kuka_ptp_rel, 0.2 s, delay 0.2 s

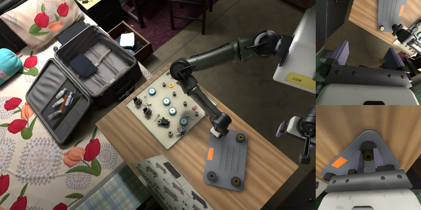R joints 58 60 -105 121 51 -64 -3, 325 -283 50, 0 0 -100, -96 26 0, 27. L joints 106 16 -83 114 109 -94 100, 369 -18 466, 0 0 -100, 0 -100 0, 94. Torso joints 462. Base. Camera 753 -221 1299, -31 -33 -89, -48 87 -15

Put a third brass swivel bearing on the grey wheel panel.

R: PTP_REL {A1 -0.22, A2 -0.01, A3 -0.07, A4 -0.03, A5 -0.26, A6 0.12, A7 0.13}
R: GRIP(21.0)
